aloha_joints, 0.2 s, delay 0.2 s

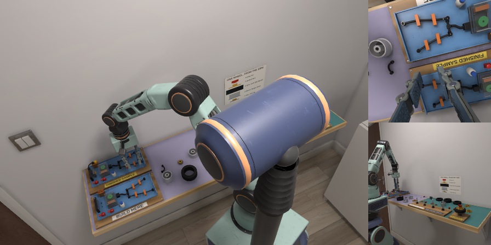R joints -5 34 15 91 -10 57 43, 542 150 107, 0 0 -100, 33 94 0, 34. Torso joints 354. Base. Camera -187 396 1005, 57 -43 -70, -68 -72 -11
[-0.094, 0.587, 0.269, 1.584, -0.181, 0.997, 0.759, 0.24, 0.354, 0.000, 0.000, 0.000]

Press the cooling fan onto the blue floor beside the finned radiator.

[0.143, 0.505, 0.279, 1.724, -0.170, 0.944, 0.529, 0.24, 0.353, 0.000, 0.000, 0.000]
